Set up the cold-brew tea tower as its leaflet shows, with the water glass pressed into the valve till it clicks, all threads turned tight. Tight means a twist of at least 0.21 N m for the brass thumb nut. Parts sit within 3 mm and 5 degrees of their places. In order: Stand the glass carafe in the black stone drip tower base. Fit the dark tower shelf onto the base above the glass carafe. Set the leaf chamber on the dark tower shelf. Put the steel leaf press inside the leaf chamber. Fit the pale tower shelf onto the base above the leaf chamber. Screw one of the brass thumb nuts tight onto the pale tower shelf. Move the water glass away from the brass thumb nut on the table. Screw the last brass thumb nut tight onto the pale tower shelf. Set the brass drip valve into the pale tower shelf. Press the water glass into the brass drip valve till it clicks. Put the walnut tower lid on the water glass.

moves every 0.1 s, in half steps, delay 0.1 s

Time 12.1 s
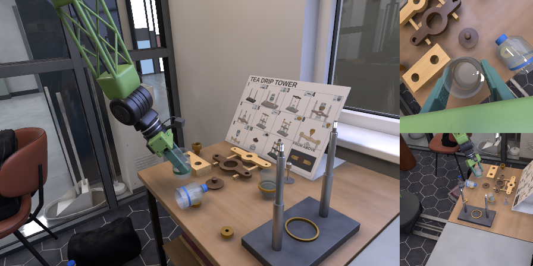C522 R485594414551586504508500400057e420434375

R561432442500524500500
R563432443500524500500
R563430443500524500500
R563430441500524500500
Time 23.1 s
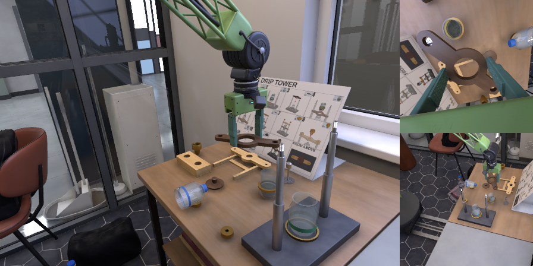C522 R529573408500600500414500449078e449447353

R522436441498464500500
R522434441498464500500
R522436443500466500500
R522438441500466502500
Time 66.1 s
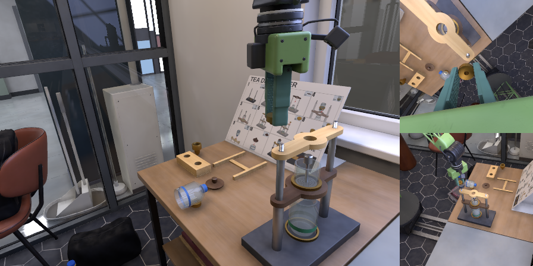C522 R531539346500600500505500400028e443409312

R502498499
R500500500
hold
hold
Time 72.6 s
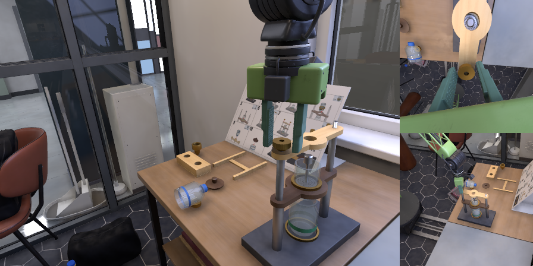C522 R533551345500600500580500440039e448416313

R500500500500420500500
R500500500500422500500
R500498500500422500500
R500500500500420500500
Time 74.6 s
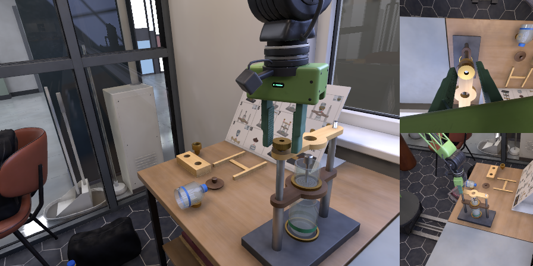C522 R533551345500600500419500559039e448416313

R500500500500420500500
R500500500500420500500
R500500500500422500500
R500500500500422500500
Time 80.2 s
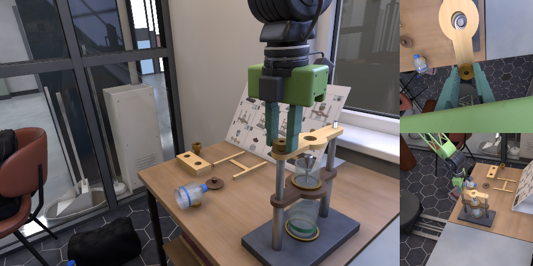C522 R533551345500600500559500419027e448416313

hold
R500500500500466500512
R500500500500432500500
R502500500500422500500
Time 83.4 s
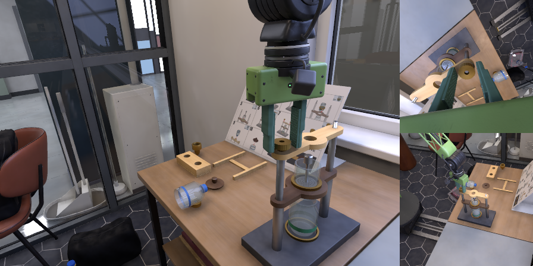C522 R533551345500600500402500478039e448416313

R500500500500420502500
R500500500500422500500
R500500500502422500500
R500500500502420500500
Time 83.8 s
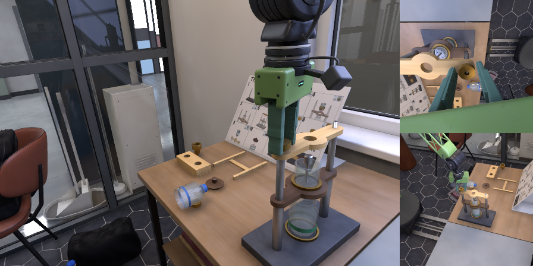C522 R533551345499600499433499426039e448416313

R500500500500420500500
R500500500500420500500
R500500500500430500500
R500500500500462500500
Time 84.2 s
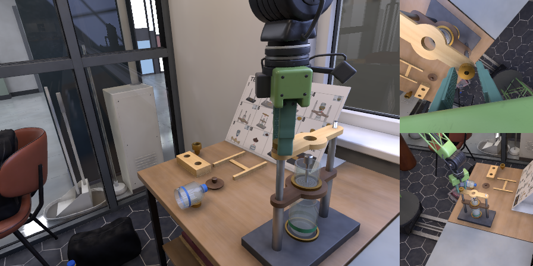C522 R533551345499600500496500400039e448416313

hold
R500500500
hold
R500500500500510500483
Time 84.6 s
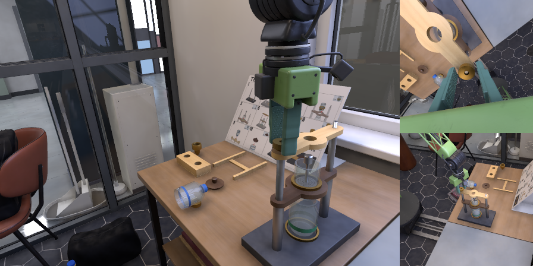C522 R533551345500600500513500401039e448416313

R500500500500540498500
R500500500500568498500
R500500500500578500500
R500502500500580500500
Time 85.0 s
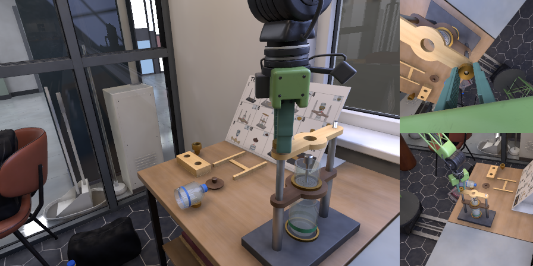C522 R533551344500600500477500403028e448416313

R500500500500580500500
R500500500500580500500
R500500500500580500500
R500500500500580500500
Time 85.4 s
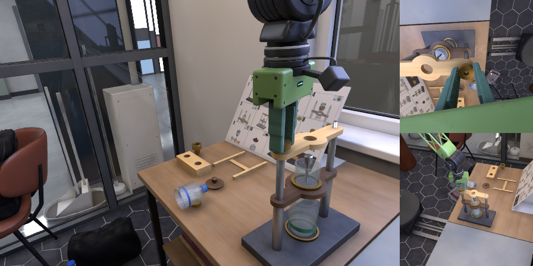C522 R533551344500600500425500434027e448416313

R500500500500580500500
R500500500500578500500
R500500500500578500500
R500500500500580500500
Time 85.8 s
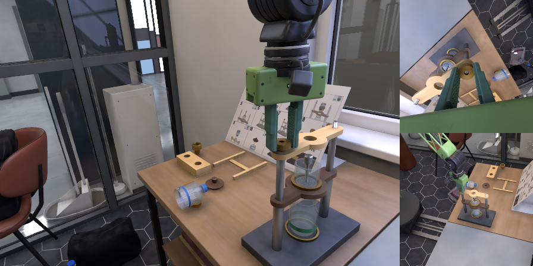C522 R533551344500600500402500482027e448416313

R502500500500580500500
R502500500500580500500
R502500500500580500500
R502500500500580500500
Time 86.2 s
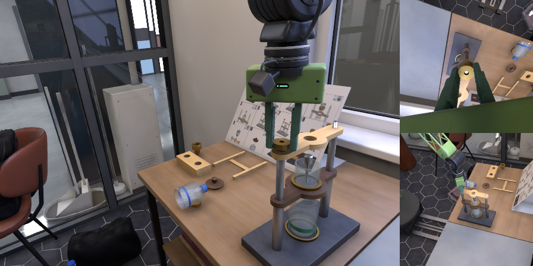C522 R533551344500600500413500549027e448416313

R502500500500580498500
R502500500500578498500
R502500500500578500500
R502500500500580500500
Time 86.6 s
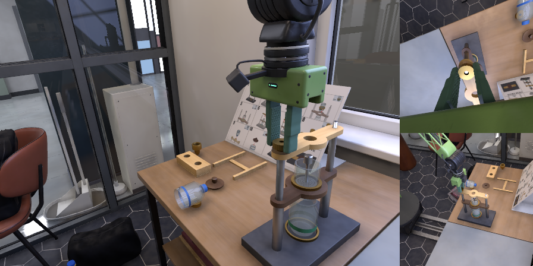C522 R532551344500600500457500590027e448416313

R502500500500580498500
R502500500500580500500
R502500499500580500500
R502500499500580500500
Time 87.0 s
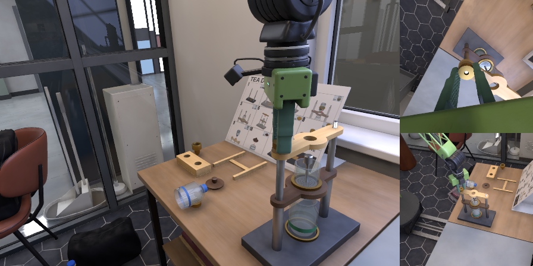C522 R532551345500600500518500598027e448416313

R502500499500578498500
R502500499500578498500
R502500499500580500500
R502500499500580500500
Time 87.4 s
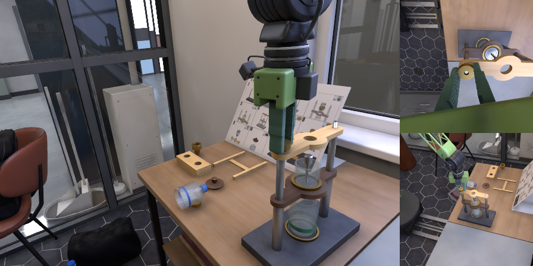C522 R532551345500600500571500570027e448416313

R502500499500580500500
R502500499500580500500
R500500498500580500500
R500500498500580500500
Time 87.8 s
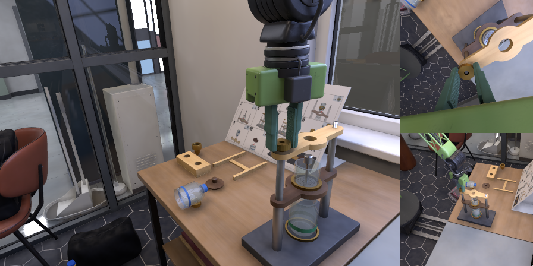C522 R533551345500600500599500516027e448416313

R500500498500578500500
R500500498500578500500
R500500498500580500500
R500500498500580500500
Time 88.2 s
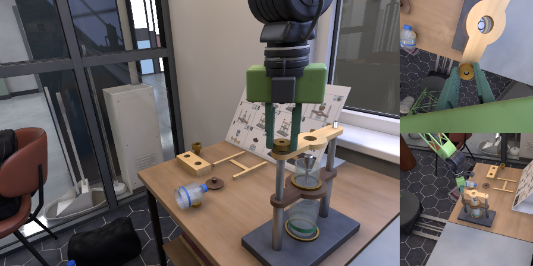C522 R533551345500600500590500456027e448416313

R500500498500580500500
R500500498500564500500
R500500498500532500500
hold
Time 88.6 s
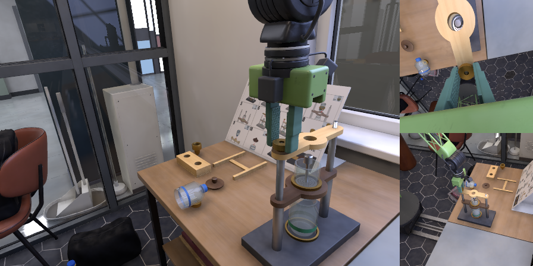C522 R533552345500600500556500417027e448416313

hold
R500500498500464500512
R500500498500430500500
R500500498500420500500
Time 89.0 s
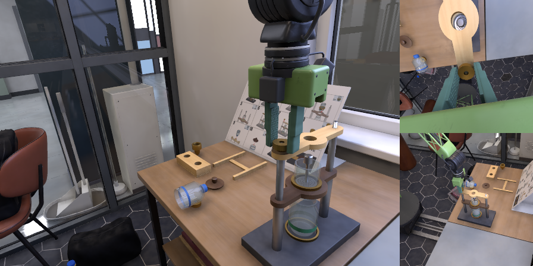C522 R533552344500600500570500428036e448416313

R500500500500420500500
R500500500500420500500
R500500500500420500500
R500500500500420500500
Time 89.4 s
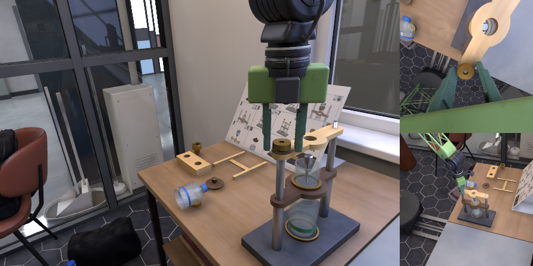C522 R533552344500600500598500482039e448416312

R500500502500420500500
R500500502500420500500
R500500500500422500500
R500500498500422500500
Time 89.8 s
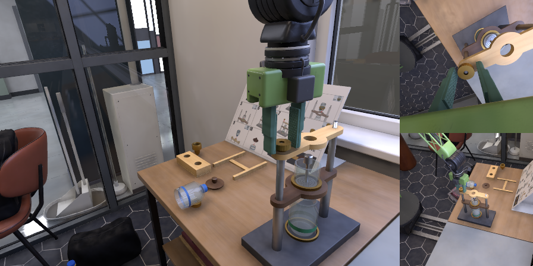C522 R533552345500600500591500543039e448416313

R500500500500420500500
R500500500500420500500
R500500500500420500500
R500500500500422500500
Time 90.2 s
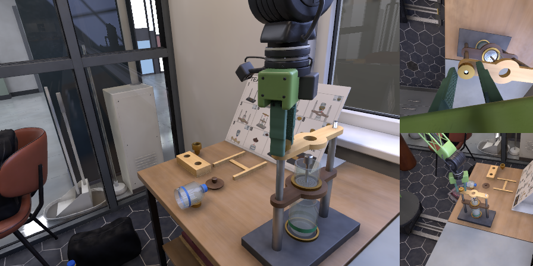C522 R533552344500600500549500587039e448416313

R500500500500422500500
R500500500500420500500
R500500500500420500500
R500500500500420500500
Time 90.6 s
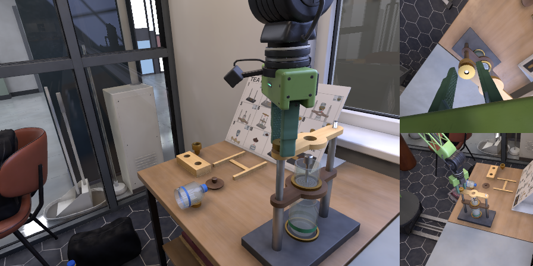C522 R533552344500600500490500599039e448416313

R500500500500420500500
R500500500500422500500
R500500500500422500500
R500500500500420500500
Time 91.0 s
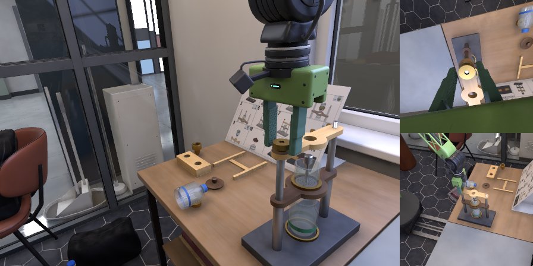C522 R533552344500600500440500580039e448416313

R500500500500420500500
R500500500500422500500
R500500500500422500500
R500500500500420500500
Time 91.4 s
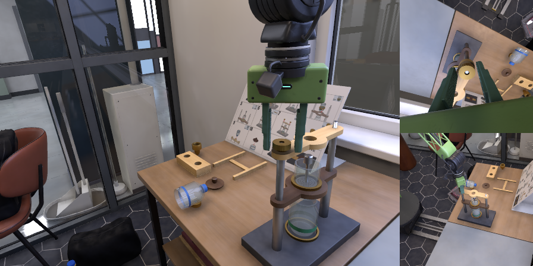C522 R533552344500600500403500524039e448416312

R500500500500420500500
R500500500500420500500
R500500500500420500500
R500500500500422500500
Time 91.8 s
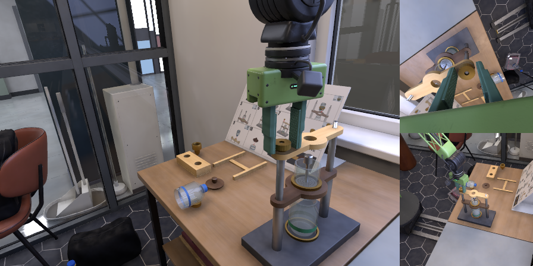C522 R533552344500600500405500470039e448416312

R500500500500422500500
R500500500500420500500
R500500500500420498500
R500500500500422498500
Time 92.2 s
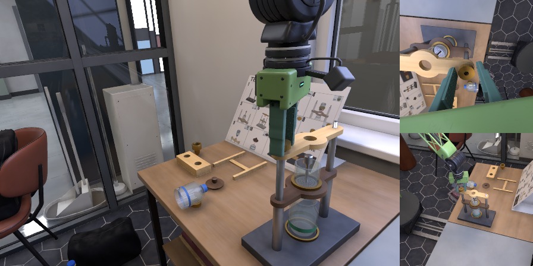C522 R533552344500600500446500416039e448416313

R500500500500422500500
R500500500500420502500
R500500500500430500500
R500500500500462500500
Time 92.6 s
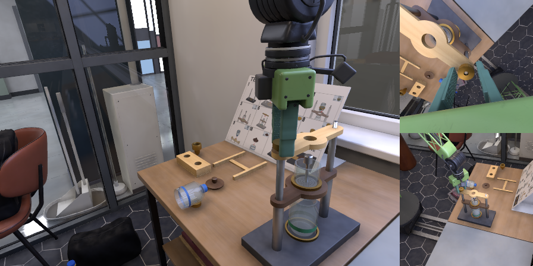C522 R533552344500600500503500400039e448416313

hold
R500502500500498500500
hold
hold
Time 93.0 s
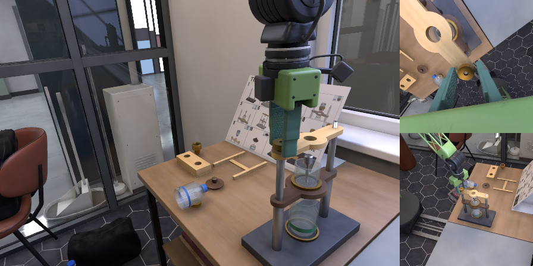C522 R533552344500600500514500401039e448416313

R500498502500536500483
R500498502500568500500
R500498500500578500500
R500500500500580500500
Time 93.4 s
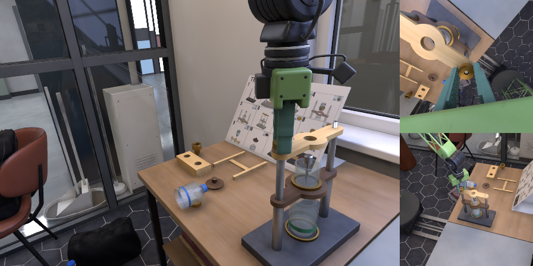C522 R533551345500600500481500402028e448416313

R500500500500580500500
R500500500500578500500
R500500500500578500500
R500500500500580500500
